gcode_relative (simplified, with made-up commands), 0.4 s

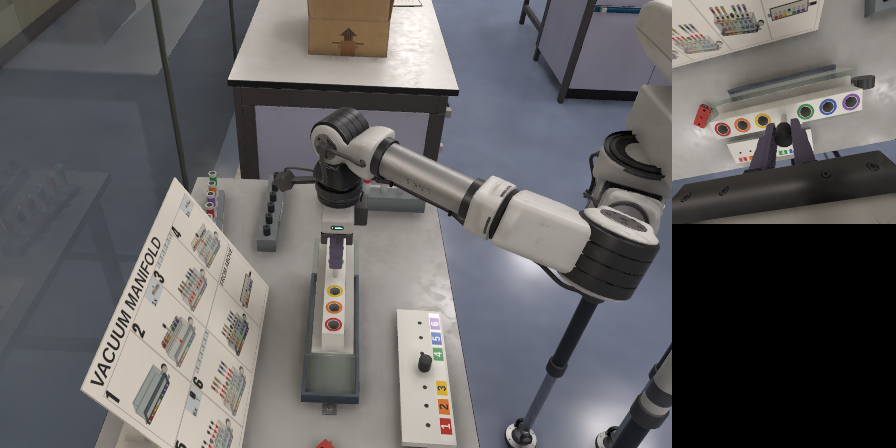R 727 105 205, 0 -1 -100, 1 -100 1, 19. Base. Camera 724 775 827, 1 -77 -64, -100 -3 3

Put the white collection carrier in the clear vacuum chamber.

G91 G1 X-0.8 Y-0.8 Z-33.1 A0.0 B0.0 C0.0 S0.5
